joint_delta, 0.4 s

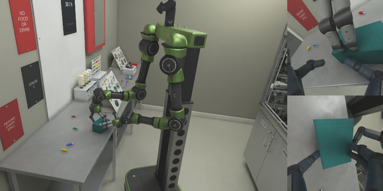R joints -18 4 100 -18 -90 -128, 471 -96 920, -23 18 -96, -77 57 29, 69, tips 0 -45 142, 12 42 143, -12 41 142. L joints -39 -19 103 22 -39 50, 449 -37 913, 89 -21 -41, -41 -74 -53, 79, tips 0 29 128, 12 -103 128, -12 -30 131. Torso joints 735. Base. Camera 578 1271 1780, -28 -87 -41, -96 28 7

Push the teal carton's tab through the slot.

R505505501504495492489t500510499i500499499m500499501 L497485511497510504502t500502501i500500500m500500499 B500500500
